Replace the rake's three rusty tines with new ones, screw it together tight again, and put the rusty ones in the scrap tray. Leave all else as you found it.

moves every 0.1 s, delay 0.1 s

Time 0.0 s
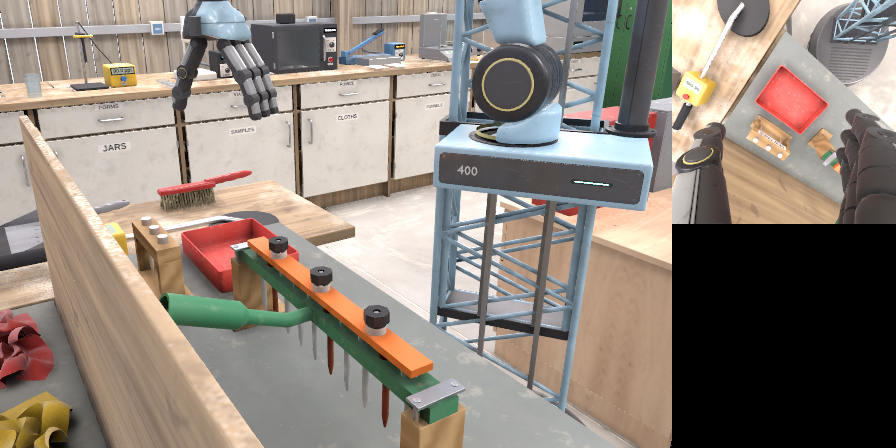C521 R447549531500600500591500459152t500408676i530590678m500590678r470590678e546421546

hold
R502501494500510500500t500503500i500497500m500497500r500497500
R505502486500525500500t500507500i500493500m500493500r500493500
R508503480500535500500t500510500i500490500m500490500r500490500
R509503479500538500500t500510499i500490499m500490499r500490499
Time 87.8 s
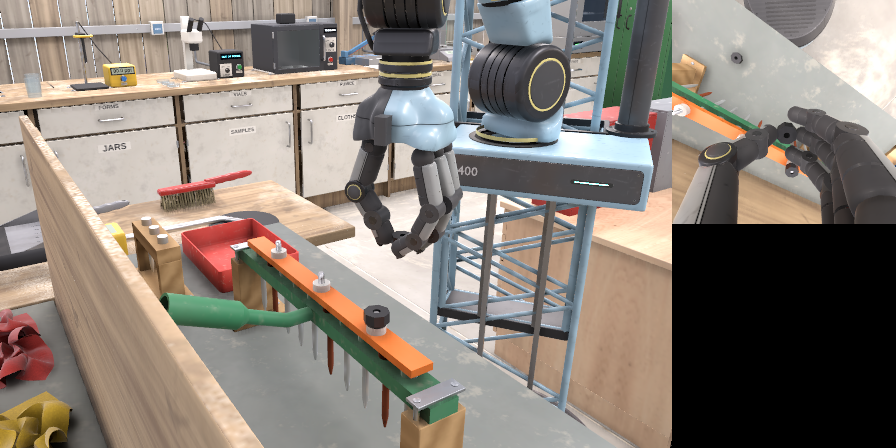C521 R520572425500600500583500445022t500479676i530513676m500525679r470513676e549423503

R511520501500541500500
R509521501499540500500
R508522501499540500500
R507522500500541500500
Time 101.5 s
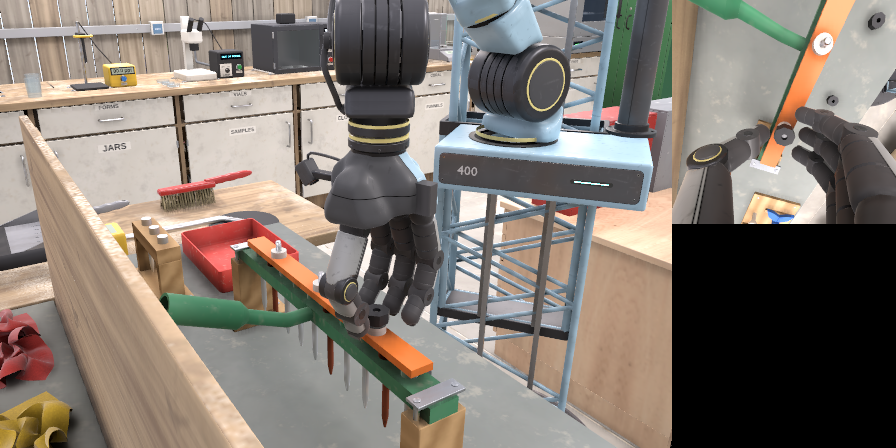C521 R510582397500600501571499570040t500467675i530525677m500531678r470525677e520441487

R500500500500551500500i500502501m500499500r500502501
R500499500500550500500
R500500500500549500500t500501500i500501500r500501500
R500500500500548500500i500501500
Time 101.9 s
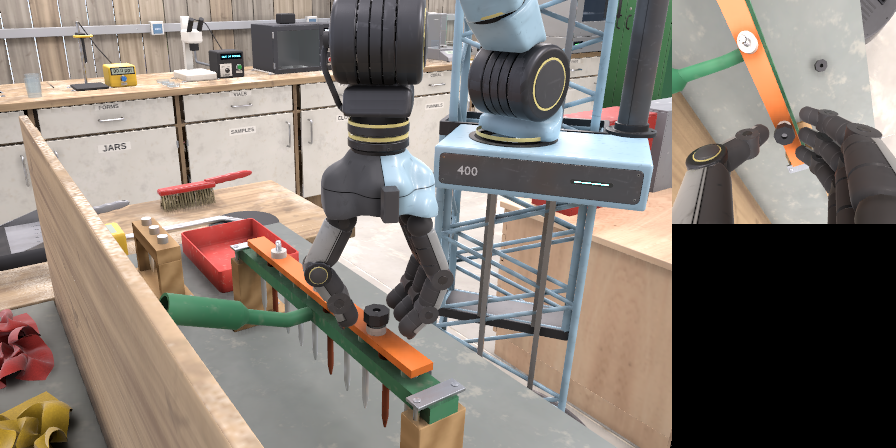C521 R510582397501600500600499504039t500468676i530528678m500530678r470529678e529438483

R500500500500548500500
R500500500500549500500
R501499500500549500500
R501499500500549500500
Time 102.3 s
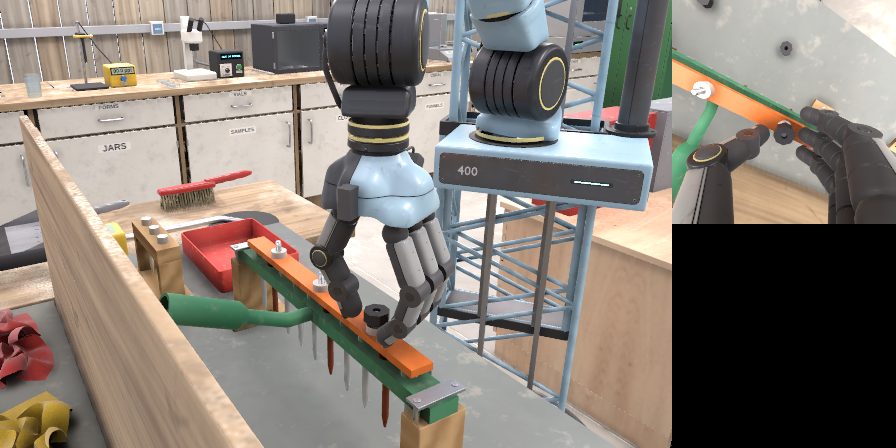C521 R510583397501600500578499438038t500468676i530529678m500530678r470529678e536436479

R500500500500549500500
R500500500500549500500
R500500500500548500500
R501500500500548500500
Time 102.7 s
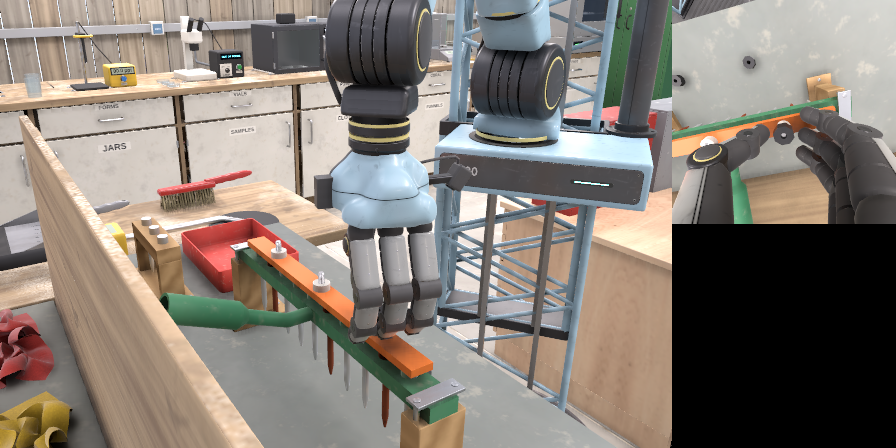C521 R510582397500600500518500402038t500468676i530529678m500529678r470529678e544434476

R500500500500549500500
R500499500500549500500
R500499500500549500500
R500500500500548500500
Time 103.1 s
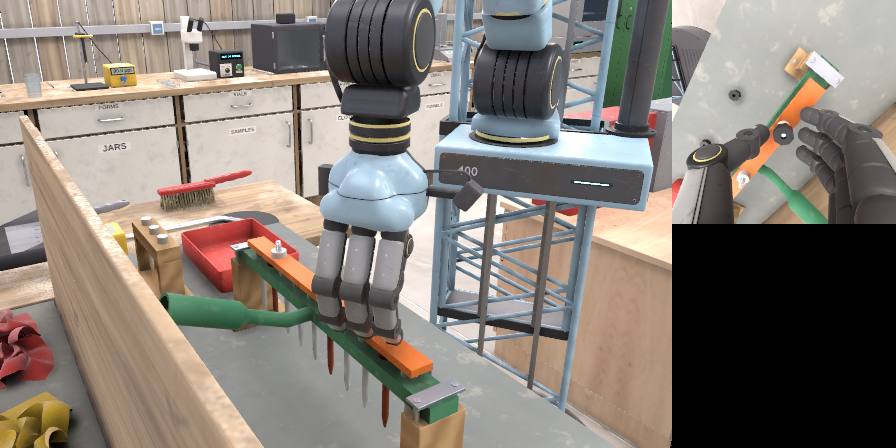C521 R510582397500600500449500414038t500468676i530529678m500529678r470529678e550434472

R500500500500548500500
R500500500500549500500
R500500500500549500500
R500500500500549500500
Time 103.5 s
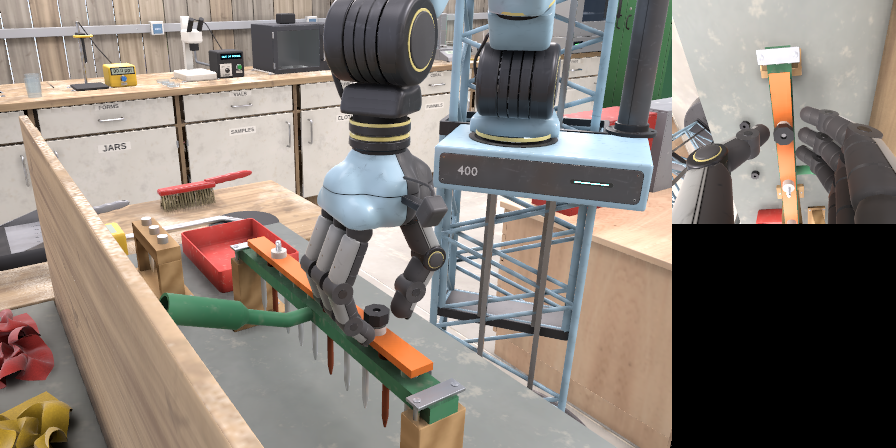C521 R510582397500600500405500468038t500468676i530529678m500530678r470529678e557434469

R500500500500548500500
R501500500500548500500
R501500500500549500500
R500500500500549500500
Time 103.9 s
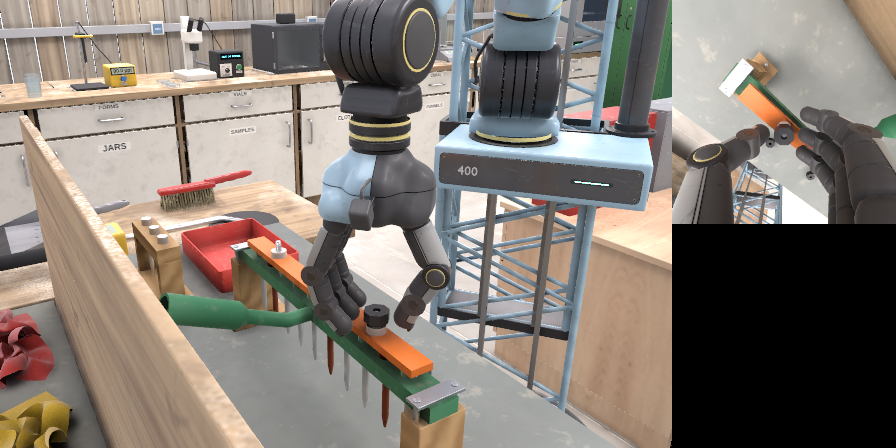C521 R510582397500600500407500537038t500468676i530529678m500529678r470529678e563435465

R500500500500549500500
R500500500501549500500
R500500500501548500500
R500500500500548500500
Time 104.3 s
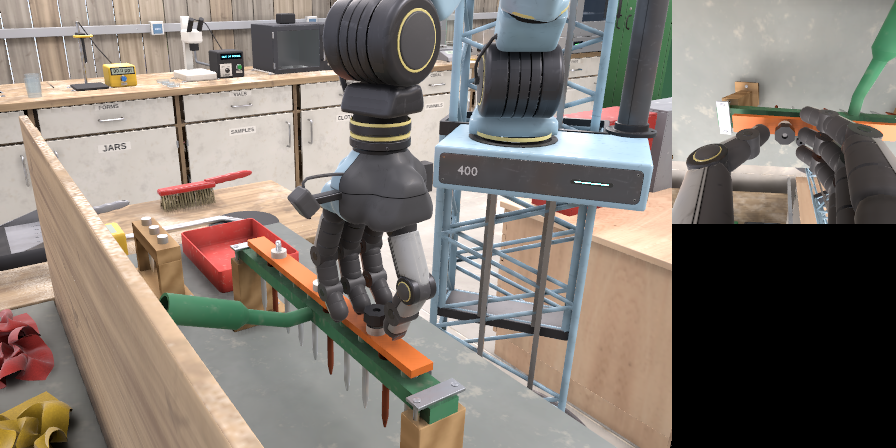C521 R510582397500600500455500589038t500468676i530529678m500529678r470529678e571437461

R500500501500550500500
R500500501500551500500
R500501499500551500500
R500500500500550500500
